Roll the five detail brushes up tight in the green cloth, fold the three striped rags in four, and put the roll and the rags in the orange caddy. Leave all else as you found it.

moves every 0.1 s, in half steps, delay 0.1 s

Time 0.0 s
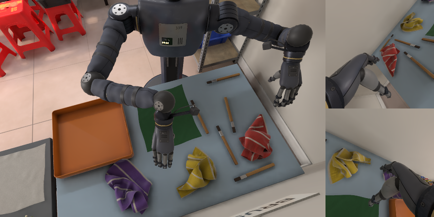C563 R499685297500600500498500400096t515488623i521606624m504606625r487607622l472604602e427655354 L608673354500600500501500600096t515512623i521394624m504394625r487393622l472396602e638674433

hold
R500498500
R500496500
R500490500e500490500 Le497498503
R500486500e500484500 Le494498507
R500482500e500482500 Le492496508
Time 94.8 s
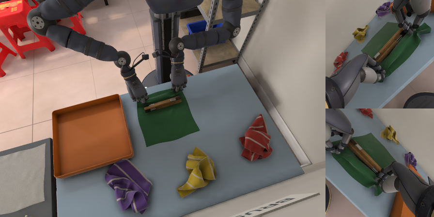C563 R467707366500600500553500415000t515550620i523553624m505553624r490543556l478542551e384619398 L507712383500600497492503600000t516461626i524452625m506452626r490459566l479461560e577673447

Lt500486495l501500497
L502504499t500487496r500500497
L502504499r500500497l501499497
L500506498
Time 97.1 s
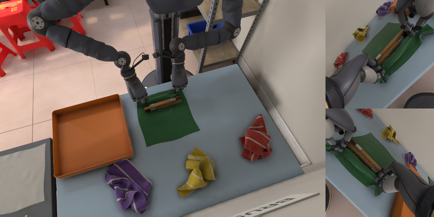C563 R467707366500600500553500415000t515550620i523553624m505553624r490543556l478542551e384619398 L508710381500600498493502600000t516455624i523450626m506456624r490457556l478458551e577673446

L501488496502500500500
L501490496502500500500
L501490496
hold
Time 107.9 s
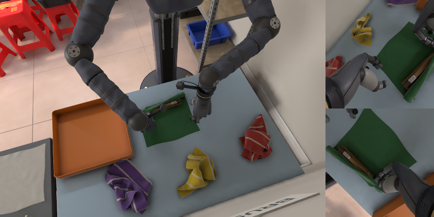C563 R474705345475555579541580457000t515549620i523553624m505552624r490543556l478542551e421628366 L527697346487591540495459591045t515483624i523423626m507423626r490460566l479461559e593634402

R500498502498500500500 L501498504500502500500t500496500i500503499m500502499
R499498504496500499500 L502496509498504500500t500491499i500505499m500505499r500500499l500500499
R496496507492502498500 L504494517494510499500t500496500i500502500m500502500r500499500l500501500
R495492513488502497500 L506488528488516497500t500501500r500500501e529490509
R494488517485500494500 L508484537485522494500r500500501l500500501
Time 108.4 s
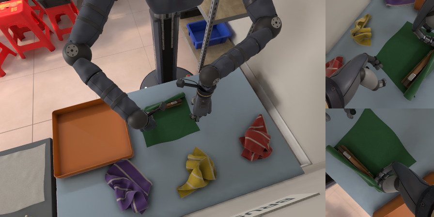C563 R474705345476558578541579454000t515549620i523553624m505552624r490543556l478542551e419627367 L527697348489591539499461592035t515477624i523427625m507427625r490460565l479461559e595634403

R493486521483500494500 L510480545483528494500
R493486523479500493500 L511480550482530496500
R492488525477500493500 L511480550481530496500
R492490527475502492500 L507484549482532496500
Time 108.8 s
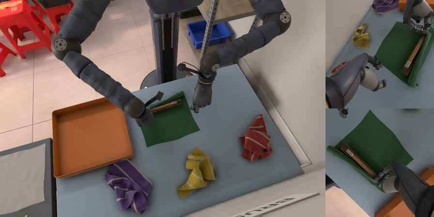C563 R472703349479569569544570444000t515549620i523553624m505552624r490543556l478542551e409624371 L530693356499596528516473595040t515481624i523426626m507426625r490460566l479461560e604632407

R491492529471502491500 L500488545486532499500
R489496528469500491500 L494494542489534502500
R488498532468500488500 L491500539493534503500
R490500533466500488500 L490504535495534505500
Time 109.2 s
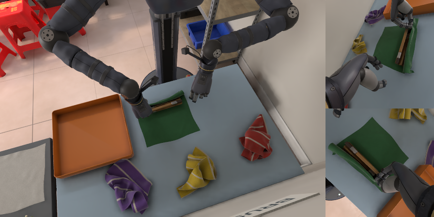C563 R471702354484583553548554430000t515550620i523553624m505552624r490543556l478542551e398620379 L530690366505599516538484591040t515481624i523426626m507426625r490460566l479461560e612630412

R490502533467500490500 L486506534495536505500e518492512
R490506533469500491500 L486506534495536505500e516490510
R491510531469500491500 L486506534495536505500e516492510
R491514529471500491500 L488506534495536505500e514492509
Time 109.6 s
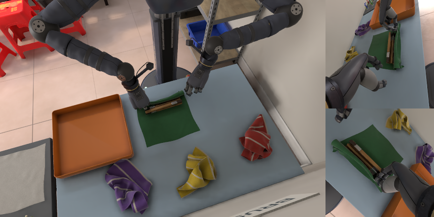C563 R469702361491595531551531420000t515550620i523553624m505552624r490543556l478542551e389618388 L527691373505599510562489578040t515481624i523426626m507426625r490460566l479461560e615629415

R490518526473500492500 L486504534495536505500e513492507
R491520522475500492500 L486504534495536505500e509490504
R493520521479500493500 L486506534497536505500e510490502
R496516518485498494500 L488506532497532505500e506488499
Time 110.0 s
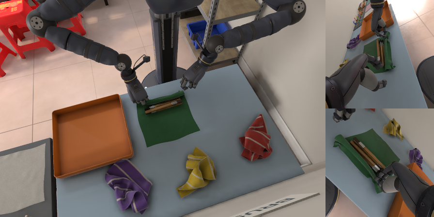C563 R467706366497599511552511416000t515550620i523553624m505552624r490543556l478542551e385618395 L524692380504600504581495559040t515481624i523426626m507426625r490460566l479461560e618627416

R497516514488498497500 L490504526497526505500
R496514509492500498500t503513494i498491496m501492495l500499501 L494502519497520503500
R496512507494500499500t501498500i499501499m501502498r500498502l500499502 L495502511498512501500
R497508505496500499500t500480504i501512501m501514501r500499505l501498506 L497500505500506502500
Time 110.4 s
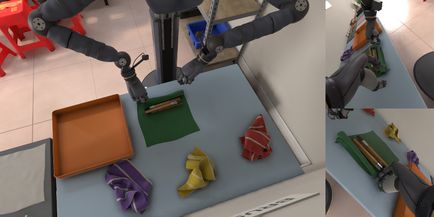C563 R466710369500600502553502415000t515550620i524553624m505553624r490543556l478542551e384620398 L522693386501600501591499541040t515481624i523426626m507426625r490460566l479461560e619625416

R499504506t499472504i500517500m500519501r500498506l501497506
R499502504i500514501l501498506
R499500504i500509500r500500502l500499504
R497500503r500500502l500500502
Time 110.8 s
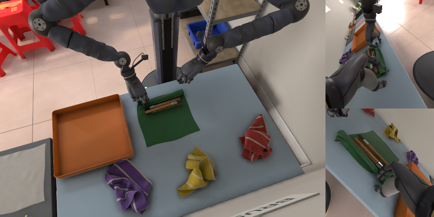C563 R466711370500600500553500415027t515527624i524568625m506570625r490541562l479539557e384621399 L522693387500600501592500538040t515481624i523426626m507426625r490460566l479461560e619625416

R497500503r500500502
Rr500500502
R499498504500498500500r500500502
R497494503500494500500t500497500i500503500m500502500
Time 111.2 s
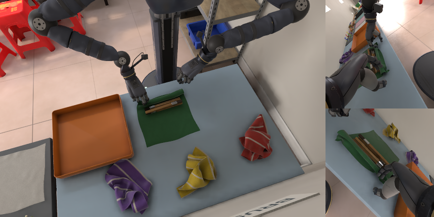C563 R466711370500600500553500415035t515522624i524572625m506572625r490541564l479539559e384620399 L522693387500600501592500538040t515481624i523426626m507426625r490460566l479461560e619625416

R495486503500488500500
R496476501500480500500
R496468501500472500500
R496466499500470500500
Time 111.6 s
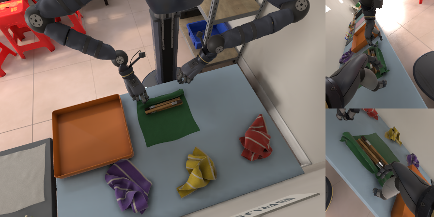C563 R465708371500600500561500421040t515519624i524574625m506574625r490541566l479539559e382617400 L522693387500600501592500538040t515481624i523426626m507426625r490460566l479461560e619625416

R496468499500470500500
R496472501500476500500
R498480501500484498500
R498488500500490498500
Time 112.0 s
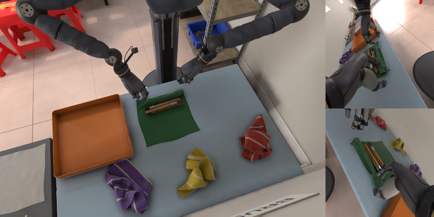C563 R464701371500600500576500435040t515519624i524575625m506574625r490541566l479539559e379609401 L522693387500600501592500538040t515481624i523426626m507426625r490460566l479461560e619625416

hold
R500500500
hold
hold
